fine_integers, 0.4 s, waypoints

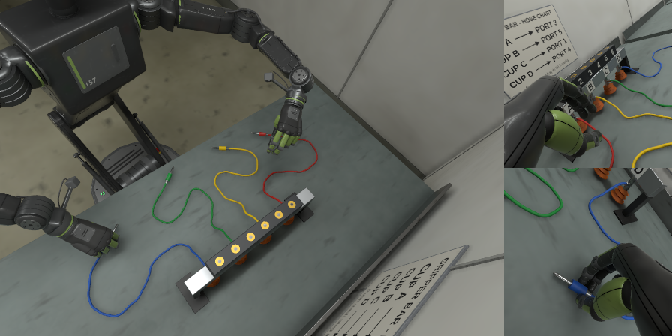R 399 -304 15, -1 3 -100, 92 38 0, 9, tips 15 34 124, 24 60 125, 6 57 125, -10 40 65, -21 39 58. L 587 204 162, 3 -50 -86, -55 71 -43, 25, tips 15 -27 125, 23 -67 125, 6 -67 125, -10 -41 66, -22 -39 60. Base. Camera 782 -275 919, -22 44 -87, 76 64 12
39866,-30391,1458,-17280,-25900,-312,887,1549,3447,12417,2367,5990,12517,607,5677,12503,-1003,4044,6496,-2111,3904,5847,58728,20405,16204,8545,-27913,7684,2450,1462,-2715,12462,2329,-6670,12547,586,-6662,12493,-962,-4057,6559,-2158,-3940,5955,0,0,0

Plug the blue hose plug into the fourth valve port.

39836,-30426,1450,-17274,-25885,-309,0,1749,5547,11617,2235,4925,12208,607,4777,12003,-999,4038,6066,-2004,3908,5420,58725,20389,16205,8546,-27913,7680,2493,1466,-2683,12469,2328,-6690,12552,584,-6681,12501,-963,-4057,6564,-2141,-3942,5966,-9,14,1
